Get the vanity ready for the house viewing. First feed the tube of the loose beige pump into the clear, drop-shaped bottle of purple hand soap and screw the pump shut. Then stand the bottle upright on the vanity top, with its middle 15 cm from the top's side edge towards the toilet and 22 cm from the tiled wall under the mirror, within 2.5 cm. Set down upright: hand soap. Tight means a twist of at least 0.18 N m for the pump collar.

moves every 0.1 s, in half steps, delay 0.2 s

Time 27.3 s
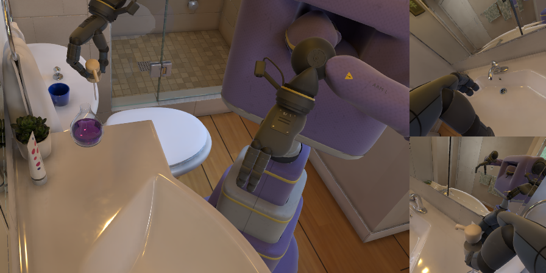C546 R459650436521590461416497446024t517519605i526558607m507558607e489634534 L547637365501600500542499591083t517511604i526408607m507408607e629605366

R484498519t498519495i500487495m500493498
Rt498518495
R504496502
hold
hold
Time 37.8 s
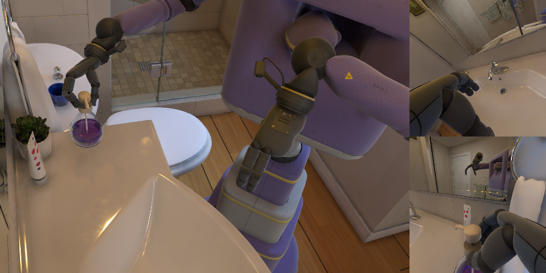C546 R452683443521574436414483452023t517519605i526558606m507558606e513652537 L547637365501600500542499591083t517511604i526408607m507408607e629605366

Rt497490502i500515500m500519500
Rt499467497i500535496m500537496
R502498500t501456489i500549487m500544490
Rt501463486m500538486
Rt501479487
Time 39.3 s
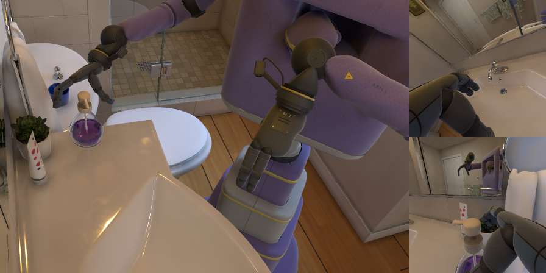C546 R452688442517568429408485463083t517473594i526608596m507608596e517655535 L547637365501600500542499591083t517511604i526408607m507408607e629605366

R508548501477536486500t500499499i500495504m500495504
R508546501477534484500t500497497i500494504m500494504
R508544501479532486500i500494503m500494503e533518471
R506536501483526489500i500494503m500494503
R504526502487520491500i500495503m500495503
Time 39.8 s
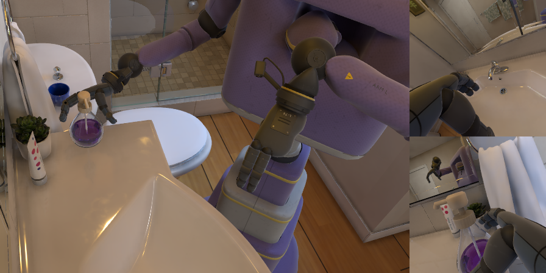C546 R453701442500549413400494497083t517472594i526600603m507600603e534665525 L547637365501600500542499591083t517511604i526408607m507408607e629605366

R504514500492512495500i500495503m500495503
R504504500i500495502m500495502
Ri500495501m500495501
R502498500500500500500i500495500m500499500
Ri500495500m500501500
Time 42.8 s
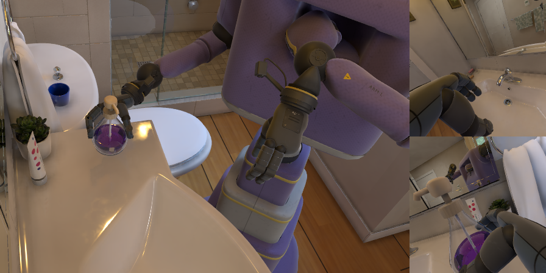C546 R474693423512544411402493483080t520488604i526584607m507584607e542668520 L547640368473596491511512599055t517493606i526422607m507422607e631614367

R580492429503460510500 L503510506504482504500i500499500
R580494431503460510500 L503512506506482502500e486498505
R580494431503460508500 L503512506506482502500e486484501
R578492430501460508500 L503510506506482502500e486482501
R578492428501460510500 L503512506506482501500e484484503
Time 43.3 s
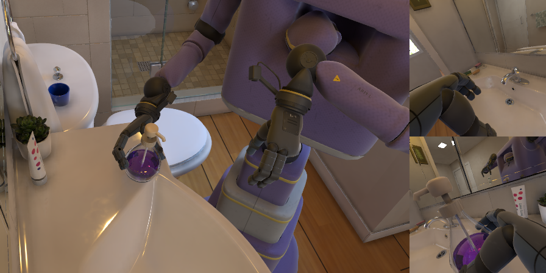C546 R496693403539550423416486448080t520488604i526584607m507584607e529668517 L547643369470595490492508599063t517499606i526421607m507421607e627615369

R580494429503460510500 L503514508506482501500e484484503
R580494429503460510500 L503516508506482502500e486484503
R580492431503460510500 L505516506506482502500e488486503
R576492432503462508500 L503518506506482502500e488488503
R572492436503464508500 L503520506506482502500e488498505
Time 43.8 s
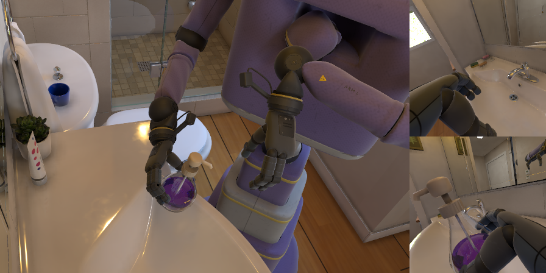C546 R518692384560556443442481421080t520488604i526584607m507584607e516667501 L548648370471595490475503597063t517499606i526421607m507421607e624611369

R563492443503468508500 L503518506506482502500
R554492452501474506500 L503518506504484500500
R543494462502480504500 L503514506504488500500
R535494471502484504500 L504510504502492502500
R521494484500490502500 L504502502502494502500
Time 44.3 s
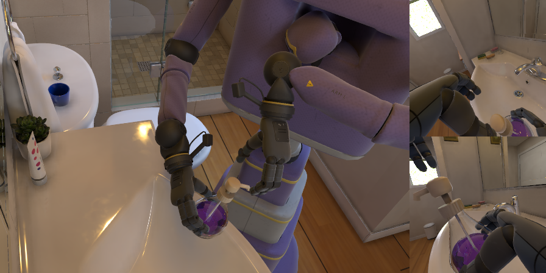C546 R532692371569561461465481408080t520488604i526584607m507584607e512666485 L548653371471595490462499592063t517499606i526421607m507421607e621612371

hold
hold
R502496502500500500500
hold
L504498502
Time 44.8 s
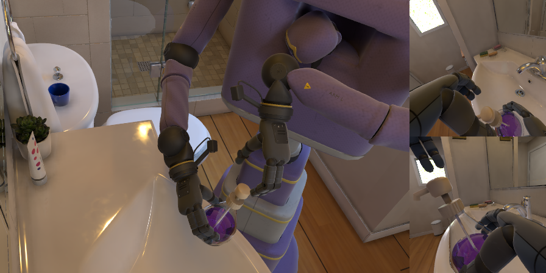C546 R536691368571562465471480406080t520488604i526584607m507584607e512665478 L548654372471595490458497591063t517499606i526421607m507421607e620614372

L504496502
L504496502
hold
hold
hold
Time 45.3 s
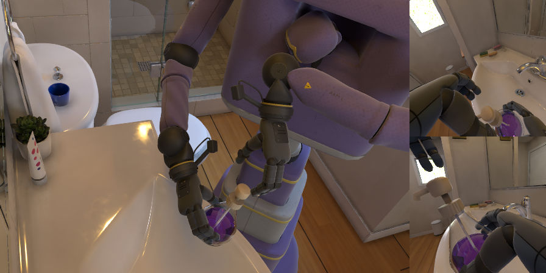C546 R536692367570562466471480406080t520488604i526584607m507584607e512665478 L548654372471595490459497591063t517499606i526421607m507421607e620614372

hold
hold
hold
hold
hold
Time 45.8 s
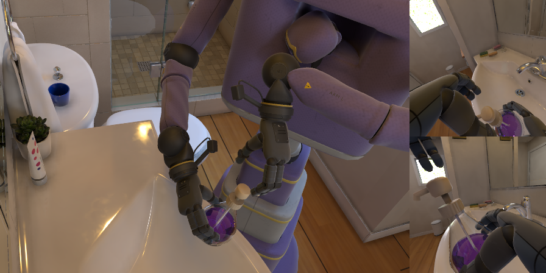C546 R536692367571562466471481406080t520488604i526584607m507584607e512665478 L548654372471595490459497591063t517499606i526421607m507421607e620614372

hold
hold
hold
hold
hold
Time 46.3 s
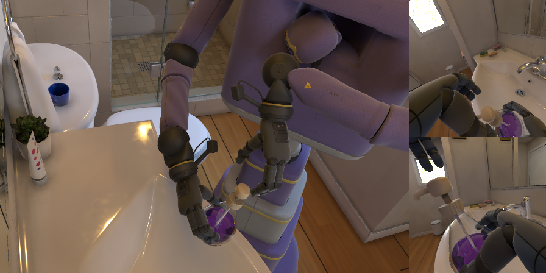C546 R536692367571562466471481406080t520488604i526584607m507584607e512665478 L548654372471595490459497591063t517499606i526421607m507421607e620614372

hold
hold
hold
hold
hold
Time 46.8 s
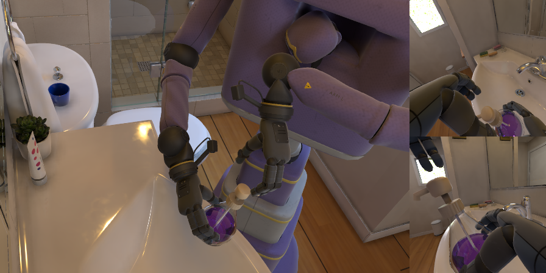C546 R536692367571562466471481406080t520488604i526584607m507584607e512665478 L548654372471595490459497591063t517499606i526421607m507421607e620614372

hold
hold
hold
hold
hold
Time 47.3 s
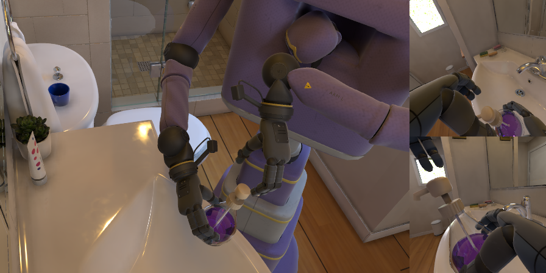C546 R536692367570562466471481406080t520488604i526584607m507584607e512665478 L548654372471595490459497591063t517499606i526421607m507421607e620614372

hold
L504514498i500502500m500502500
L505532492t500497500i500504500m500504500
L501542492i500505500m500505500
L495542494498502500500i500505500m500505500
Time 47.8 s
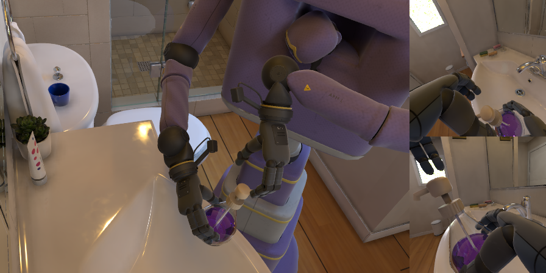C546 R536692367571562466471480406080t520488604i526584607m507584607e512665478 L548656371471595490459497591062t517499606i526421607m507421607e621614372

L490542495t500498500i500505500m500505500e493514509
L488538497500500500500t500498500i500505500m500505500e491510509
L490532499t500498500i500505500m500505500
L494526499t500498500i500505500m500505500
Lt500498500i500505500m500505500
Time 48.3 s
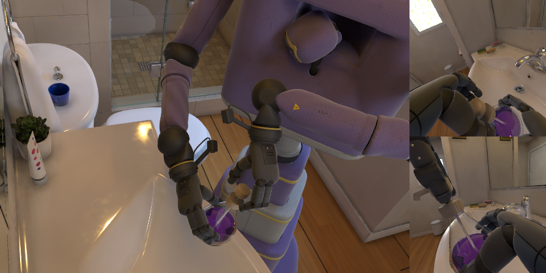C546 R536692367570562466471480406080t520488604i526584607m507584607e512665478 L546668369471595490459497591051t517496606i526429607m507429607e620619374

L502502500498502500500t500497500i500505500m500505500
L502498502498504500500i500506500m500506500
L502498502500504500500t500497500i500506500m500506500
L502496500500504500500t500497500i500506500m500506500
Lt500496500i500506500m500500499
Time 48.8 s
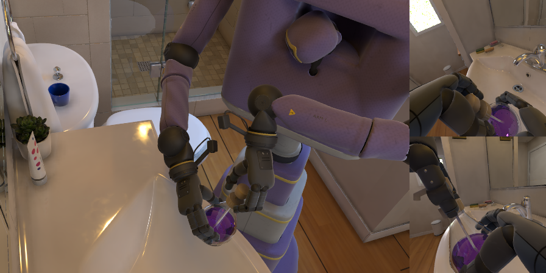C546 R536692367571562466471480406080t520488604i526584607m507584607e512665478 L545671369471595490461498592040t517492606i526437607m507437607e619621375

L502498502498502500500t500496499i500506499
L502498502498504500500t500495499i500506499
Lt500494500m500498500
L502498502500502500500t500494500i500501500
Li500504499m500502500
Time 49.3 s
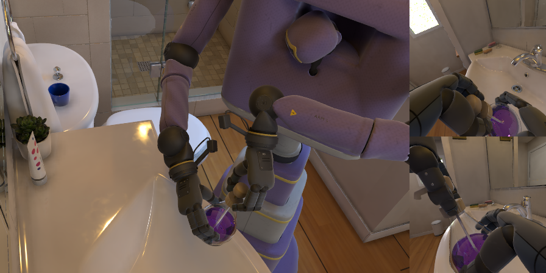C546 R536691368571562465471480406080t520488604i526584607m507584607e512665478 L545671369471595490463499593030t517487605i526441607m507441607e620620374

Lt501486497i500511496m500507498
Lt501478494i500517493m500510496
Lt502476494i500518493m500510497
Lt502475494i500519493m500511497
L504496502498502502500t501479495i500516494m500510497
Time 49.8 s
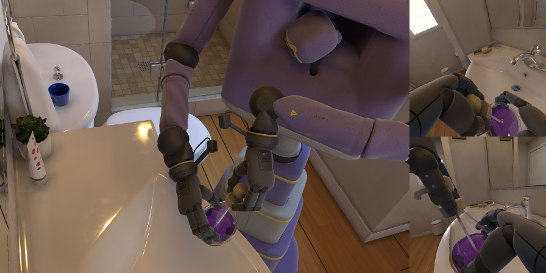C546 R536691367571562465471480406080t520488604i526584607m507584607e512665478 L545671369471595490464499593026t517484605i526442606m507442606e620620374

L504496502496506502500m500509497
L502498502494520499500
L500498502488538495500
L500496502481562492500e530472474
L502498502473582492500
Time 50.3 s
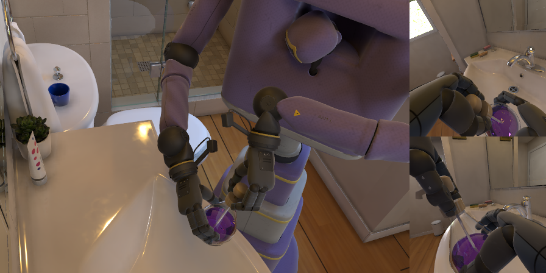C546 R536692368571562465471480406080t520488604i526584607m507584607e512665478 L545671369470595490474503597026t517484606i526442606m507442607e621620373

R504496500502500502500 L502498502469596489500e555454465
L502498502469602489500t501481496i500513495m500508498
L500496504469604489500t501482496e553446472
R502496502 L500498504467604489500
L499498506467602489500e527444486
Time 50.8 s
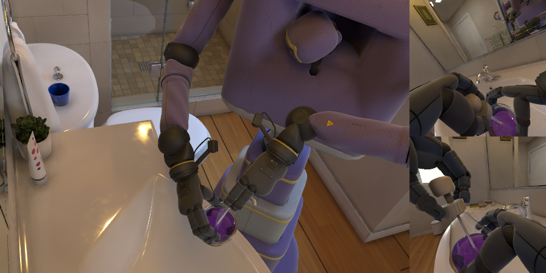C546 R536691367570562466471480406080t519488604i526584607m507584607e512665478 L545671369470595489554526580026t517484606i526442607m507442607e634610365

L501498506469600489500
Rt500533503 L501498506471598488500
L501500506471598488500t502482496
L499500506469602489500
L501500506469604489500t502479495i500514494m500508497
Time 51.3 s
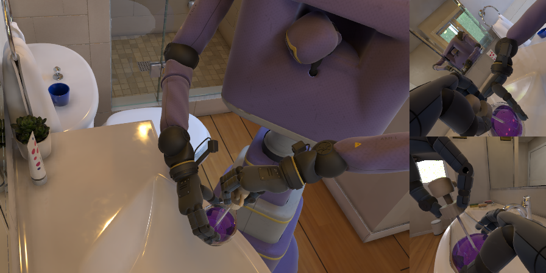C546 R536691367570563466472481406080t519488604i526584607m507584607e511665478 L544671369471595489595528485026t517484606i526442607m507442607e638592362

Re500498496 L501498508469604487500t501477494i500516494m500509497e450502516
L501498508469604487500t501474493i500517493m500510497e450530516
L503502506469602487500e446544520
L504502504469602487500
L504500504467604487500t502474493e427532538
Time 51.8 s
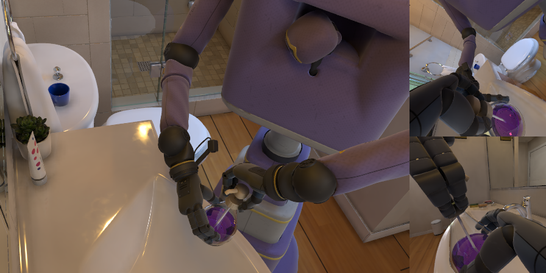C546 R536691367570562466471481406080t520488604i526584607m507584607e512665478 L544671370470595489548505413026t517484606i526443606m507443607e628592365

L501498506467604489500e428540540
L501500506469602487500e436540547
L502500504469602487500e440538547
L502500504467604489500e455534538
L504500504467604489500e472530528
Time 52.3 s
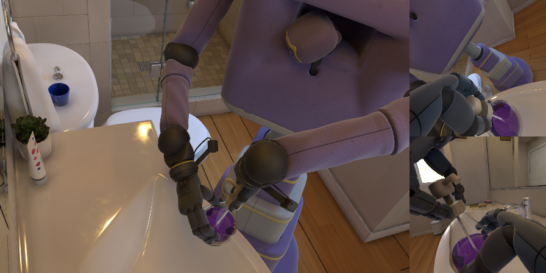C546 R536691367570563466471481406080t520488604i526584607m507584607e511665478 L545671370471595490455477414026t517484606i526443606m507443606e612600375

L502500504467604489500e480528520
L500500502467604489500e493532511
L500500502469604489500e506524501
L500500502469602489500e515518491
L500498502469602489500e527522484
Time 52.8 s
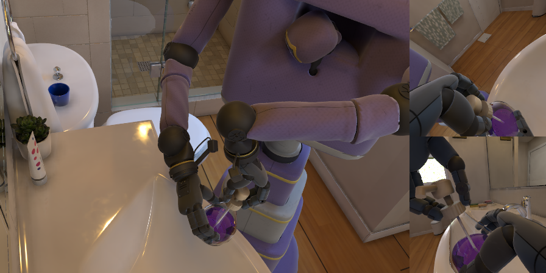C546 R536692368570563466471481406080t520488604i526584607m507584607e511665478 L545672369471595490404472508026t517484606i526443606m507443606e606609380

L500498502469598489500e536530481
L500498502477578492500e531528485
L500498502482556494500
L500498502486542497500
L500498502488536497500
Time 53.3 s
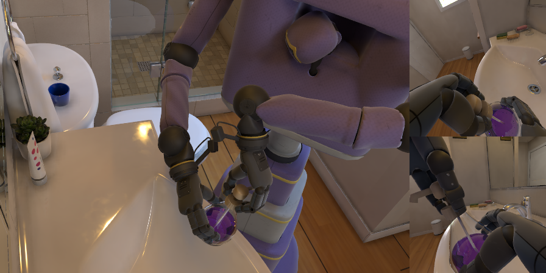C546 R536691368570563466471481406080t520488604i526584607m507584607e511665478 L545672369471595489435489575026t518484606i526443607m507443607e612614377

L502498502490536497500
L502498502490536497500
L502498502492528497500t498475493
L502498502494518498500
L502498502496514500500t496475493
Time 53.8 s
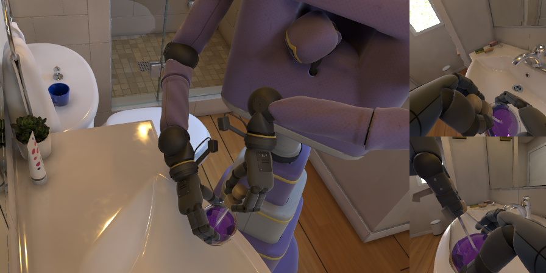C546 R536691368570562465471480406080t520488604i526584607m507584607e511665479 L545672369471595490465499594026t521484606i526443607m507443607e617610373

L502498502496512500500
L502498502496512500500
L502498502494512498500t495475493
L502498502494514498500
L502498502496514500500
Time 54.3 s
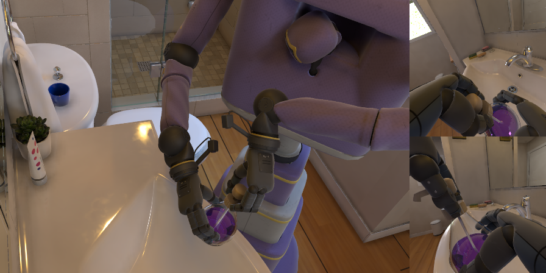C546 R536691367570562465471480406080t520488604i526584607m507584607e512665479 L545672369471595489475503597026t521484606i526443607m507443607e618609372

Rt498533503 L502498502496514500500t494475493
L502498502496512498500e506502497
L502498502496512498500
L502498502496514500500
R502496502500500500500 L502498502500498500500t493475493
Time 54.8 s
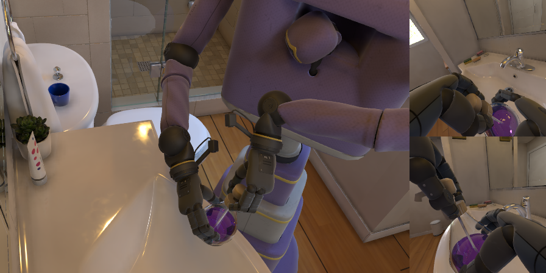C546 R536691367570562465471480406080t520488604i526584607m507584607e512665479 L545672369471595490485506599025t521484606i526443607m507443607e620608371

hold
L502498502
hold
hold
Lt493475493
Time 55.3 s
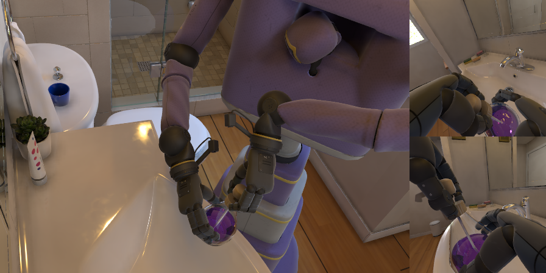C546 R536692368570562464470480407080t520488604i526584607m507584607e512666479 L545672369471595489484506599025t519484606i526443607m507443607e620609371

L502498502498504500500
R502496502502498500500 L502498502496512500500
L502496502494518499500
L502496502494520498500
L502498502494520498500
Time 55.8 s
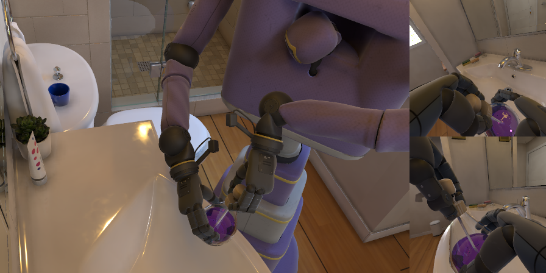C546 R536692368570562464470480407080t520488604i526584607m507584607e512665479 L545672369471595489491508599025t519483606i526443607m507443607e620608370

L502498502494520498500
L502498502494520498500t492476492
L504498502492520497500
L502496502494518499500
L502498502502494500500
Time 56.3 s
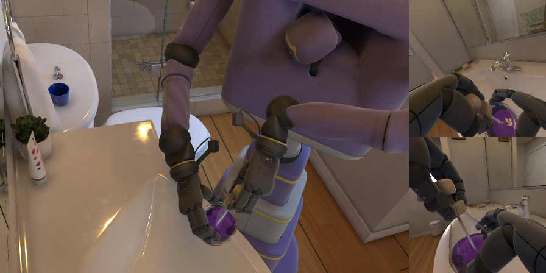C546 R536692368570562464470480407080t521488604i526584607m507584607e512666479 L545672369471595490506512599025t520483606i526443607m507443607e622606369

hold
Lt491476493
Rt496533503 L502496502
hold
hold
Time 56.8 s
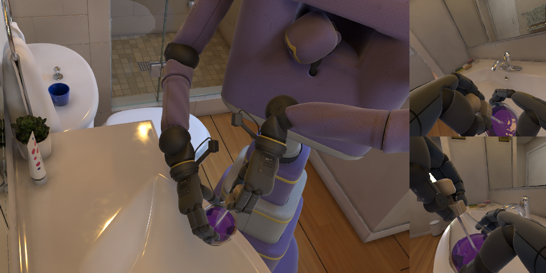C546 R536692368570562464470480407080t521488604i526584607m507584607e512666479 L545672369472595490504512599025t519483605i526443607m507443607e622606369

hold
hold
hold
Lt491475493
hold
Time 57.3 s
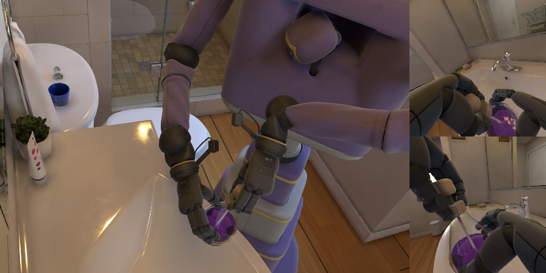C546 R536692368570562464470480407080t521488604i526584607m507584607e512666479 L545672369472595490504512599025t518483605i526443607m507443607e622606369

hold
hold
hold
hold
hold
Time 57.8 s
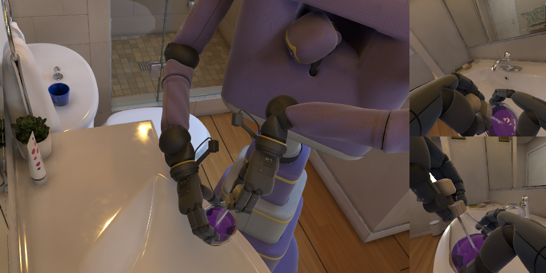C546 R536692368570562464470480407080t521488604i526584607m507584607e512666479 L545672369472595490504512599025t518483606i526443607m507443607e622606369

hold
hold
hold
hold
Rt495533503
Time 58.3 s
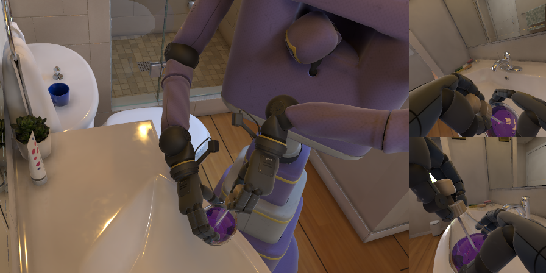C546 R536692368570562464470480407080t521488604i526584607m507584607e512666479 L545672369472595490504512599025t518483606i526443607m507443607e622606369

hold
hold
hold
hold
hold
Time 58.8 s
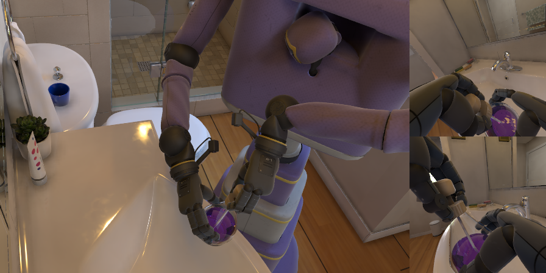C546 R536692368570562464470480407080t520488604i526584607m507584607e512666479 L545672369472595490504512599025t518483606i526443607m507443607e622606369

hold
hold
hold
hold
hold
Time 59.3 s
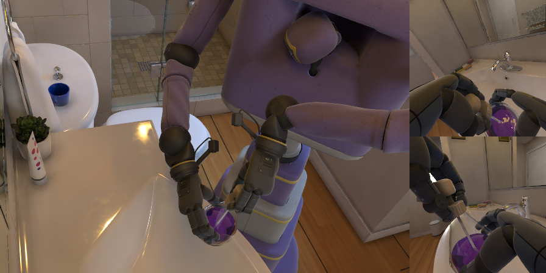C546 R536692368570562464470480407080t520488604i526584607m507584607e512666479 L545672369472595490504512599025t518483606i526443607m507443607e622606369

hold
Lt491475492
hold
hold
hold
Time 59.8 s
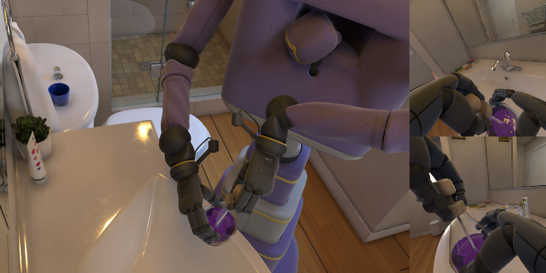C546 R536692368570562464470480407080t520488604i526584607m507584607e512666479 L545672369472595490504512599025t517483606i526443607m507443607e622606369

hold
hold
hold
hold
hold
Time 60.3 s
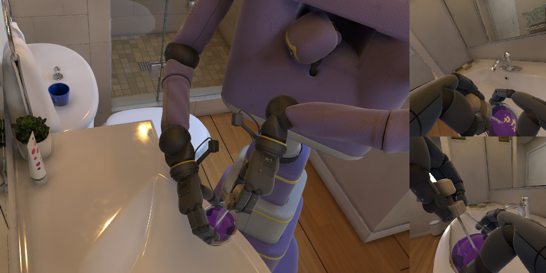C546 R536692368570562464470480407080t520488604i526584607m507584607e512666479 L545672369472595490503512599025t517483606i526443607m507443607e622606369

hold
hold
hold
Lt495487497i500509497m500505498
Lt501500500i500501500m500501500
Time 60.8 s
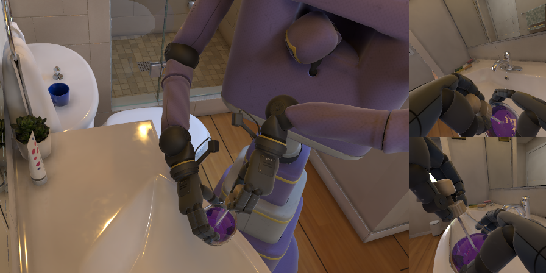C546 R536692368570562464470480407080t520488604i526584607m507584607e512666479 L545672369472595490503512599025t517483606i526443607m507443607e622606369

Lt500502500i500498500m500498500
Lt499504500i500496500m500496500
R502496502500500500500 Lt498508499i500488499m500488499
Lt499518499i500478499m500479499
Lt499512500i500483500
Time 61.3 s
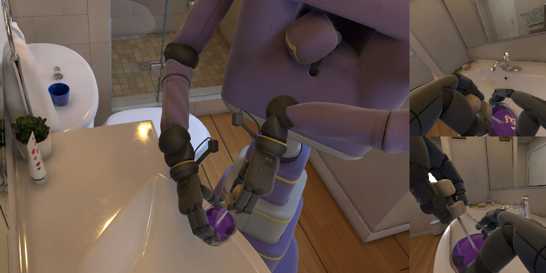C546 R536692368570562465470480407080t519488604i526584607m507584607e512665479 L544672369472595490505512599036t517489606i526437607m507437607e622606369

Lt500506500m500490500
hold
hold
L506484502
Rt498533503 L516458505
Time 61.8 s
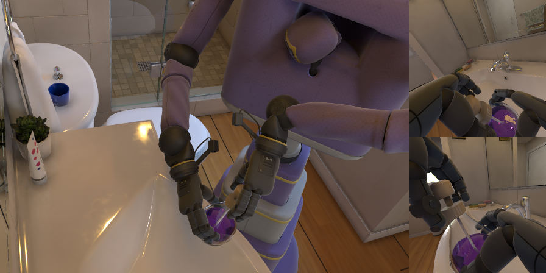C546 R536692368570562465470480407080t519488604i526584607m507584607e512665479 L545672369472595490505512599065t517500606i526420607m507420607e622606369

L523438508
L530430507
R493496507498504500500 L536436501
R478498520498512498500 L547450492
R459498535499520494500 L549464486
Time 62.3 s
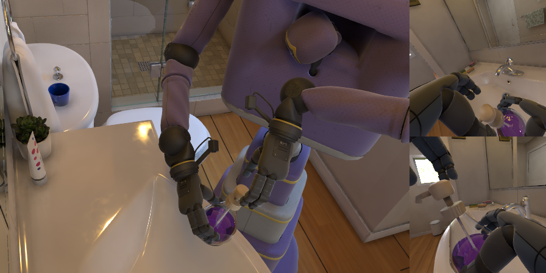C546 R536691368570562464470480407080t519488604i526584607m507584607e512665479 L549659370471595490505512599065t517500606i526420607m507420607e626599366

R444498549499528490500 L545474486
R433498559499534488500t499533503 L533484491
R424500564497538488500 L516492497
R420500566497540488500
R418500567497540488500
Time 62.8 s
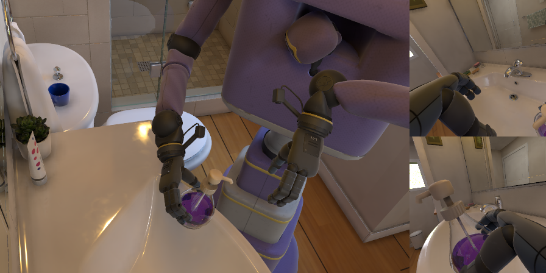C546 R519692381562555445444482419080t519488604i526584607m507584607e514668497 L560652366471595490505512599065t517500606i526420607m507420607e638592362

R420500566497540488500
R420500566497540488500
R422500566499540488500
R422500566499540488500
R422500564497540488500
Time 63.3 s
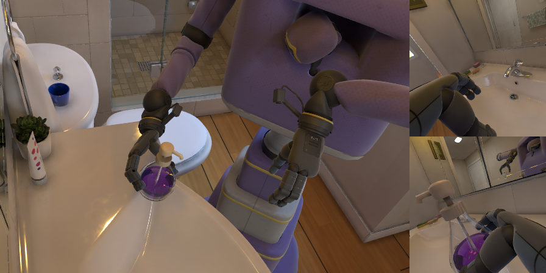C546 R499692396545548425419488443080t519488604i526584607m507584607e522668511 L560652366472595490505512599065t517500606i526420607m507420607e638592362

R422500564497540488500e545504512
R427504560499538490500e536502505
R435514553499532492500e524502498
R450526542499522494500
R465538529498512496500
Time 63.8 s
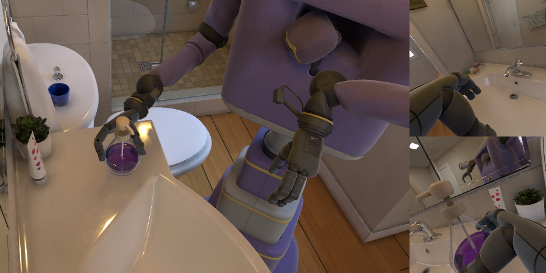C546 R477694413521544412403497476080t519488604i526584607m507584607e535669516 L560652366472595490505512599065t517500606i526420607m507420607e638592362

R478540518
R487536513
R493522507
hold
R502498500
